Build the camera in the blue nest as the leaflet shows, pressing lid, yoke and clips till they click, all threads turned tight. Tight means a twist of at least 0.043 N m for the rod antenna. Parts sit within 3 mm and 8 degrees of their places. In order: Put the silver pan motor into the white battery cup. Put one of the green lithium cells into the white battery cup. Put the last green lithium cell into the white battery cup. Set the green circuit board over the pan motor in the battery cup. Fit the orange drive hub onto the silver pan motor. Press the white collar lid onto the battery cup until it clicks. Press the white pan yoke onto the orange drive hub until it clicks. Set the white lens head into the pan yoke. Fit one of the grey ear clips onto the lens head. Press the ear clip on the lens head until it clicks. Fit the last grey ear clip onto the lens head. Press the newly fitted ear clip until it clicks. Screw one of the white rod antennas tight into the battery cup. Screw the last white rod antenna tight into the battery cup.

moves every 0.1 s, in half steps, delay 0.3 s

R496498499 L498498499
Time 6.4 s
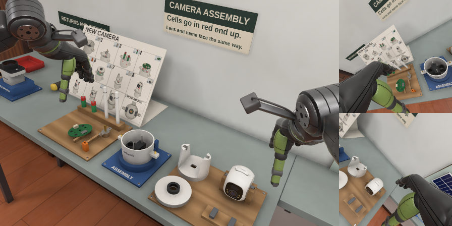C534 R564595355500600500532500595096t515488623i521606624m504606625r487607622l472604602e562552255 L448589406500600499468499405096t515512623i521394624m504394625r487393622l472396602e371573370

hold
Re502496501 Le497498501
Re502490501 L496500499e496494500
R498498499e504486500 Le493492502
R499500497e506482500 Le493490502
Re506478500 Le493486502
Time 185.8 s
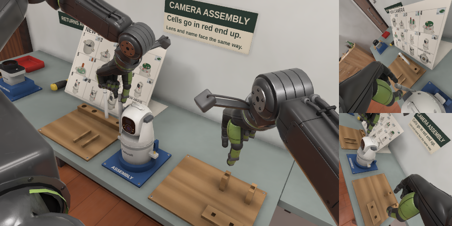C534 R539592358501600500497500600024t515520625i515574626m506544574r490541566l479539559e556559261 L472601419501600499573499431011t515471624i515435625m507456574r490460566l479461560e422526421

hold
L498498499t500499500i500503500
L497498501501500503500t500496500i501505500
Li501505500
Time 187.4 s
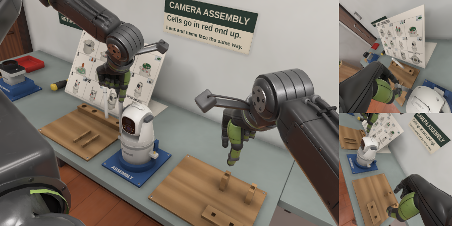C534 R539592358501600500497500600024t515520625i515574626m506544574r490541566l479539559e556559261 L472601420500600500545500410001t516466624i516443625m507456571r490460564l479461557e415525422

L498498499500606500500e387552510
L498498499501600498500m500500497r500499497l500500498
L498498499501594498500
L498498499500586500500m500500497l500499499
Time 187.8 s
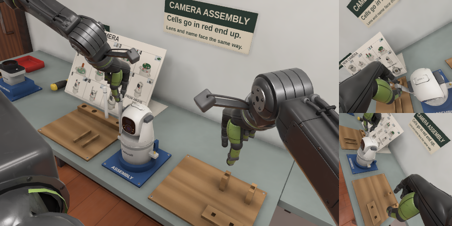C534 R539592358501600500497500600024t515520625i515574626m506544574r490541566l479539559e556559261 L472601420499600499456499410001t515466624i516443625m507456567r491460560l479460554e393532427

L498498499500582500500
L499498497500580500500m500499498r499499499l500499499e481536504
L499498497499578502500
L498498499499578502500
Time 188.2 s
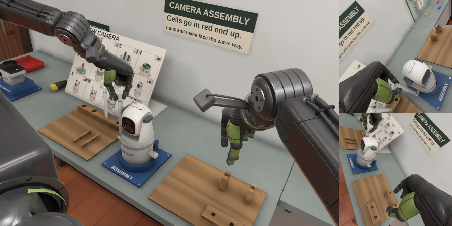C534 R539592358502600500497500600024t515520625i515574626m506544574r490541566l479539559e556559261 L472601419500600500408500461001t515466624i516443625m507456564r491459557l479460552e375542427

L499498497498580499500r500498499l500499499
L499498497498588499500
L497498497500596500500
L500498496500604500500
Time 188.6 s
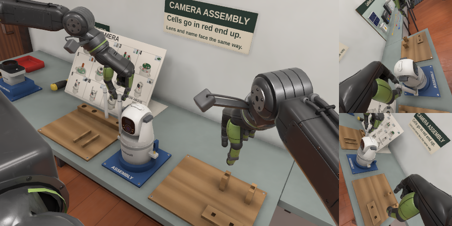C534 R539592358502600500497500600024t515520625i515574626m506544574r490541566l479539559e556559261 L473601420500600500402500518002t515466624i516443626m507455562r490459556l479459551e374548428

L500498496500608500500e594498517
L499498497501610498500
L499498497501610498500
L497498497500610500500e601498499
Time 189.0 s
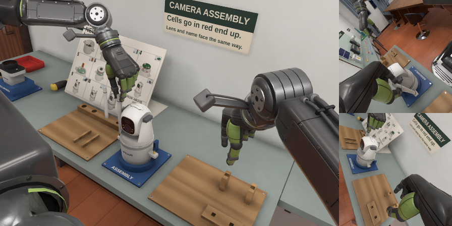C534 R539592358502600500497500600024t515520625i515574626m506544574r490541566l479539559e556559261 L473601419500600499436500577002t515466624i516443626m507455562r490457556l478458551e386551432

L496498499502610501500
L496498499502610501500e589494487
L499498497502608501500e574472480
L498496499502576501500e550464481
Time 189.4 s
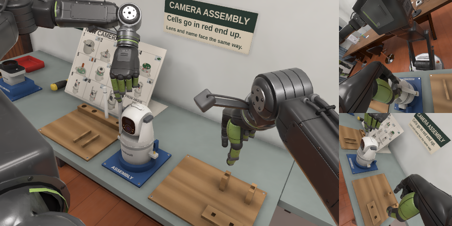C534 R539592358502600500497500600024t515520625i515574626m506544574r490541566l479539559e556559261 L473601419501600499513501599002t515466624i516443625m507455562r490457556l478458551e406551433

L496496499502534501500
hold
hold
Lt501490497i502511496
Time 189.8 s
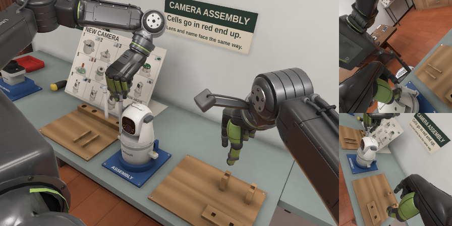C534 R539592358502600500497500600024t515520625i515574626m506544574r490541566l479539559e556558261 L473601419500600499575500566002t515466624i516443625m507455562r490457556l478458551e421547430

L498498499t500495499i501505499
Lt500501500i500499500
L499498497501492498500t500502500i500497500
L498498499501454498500t500504500i499496500
